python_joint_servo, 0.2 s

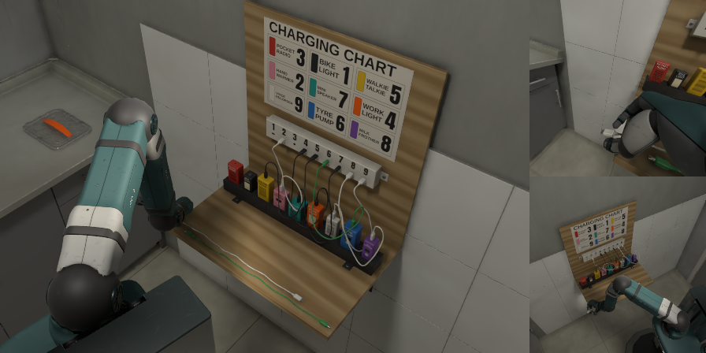R joints 45 65 108 -38 42, 479 -370 854, 47 11 -88, 22 -98 0, 11, tips 15 28 124, 15 65 126, 6 43 74. Torso joints 784. Base. Camera -521 90 1989, 58 -46 -67, -63 -78 0
arm.servo_j([0.783, 1.132, 1.890, -0.670, 0.737])
arm.gripper.move(0.011)
arm.move_thumb(0.015, 0.028, 0.124)
arm.move_index(0.015, 0.065, 0.126)
arm.move_middle(0.006, 0.043, 0.074)
torso.move(0.784)
base.move(0.000, 0.000, 0.000)

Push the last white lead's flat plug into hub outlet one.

arm.servo_j([0.783, 1.151, 1.884, -0.693, 0.758])
arm.gripper.move(0.012)
arm.move_thumb(0.015, 0.028, 0.125)
arm.move_index(0.015, 0.066, 0.126)
arm.move_middle(0.006, 0.043, 0.075)
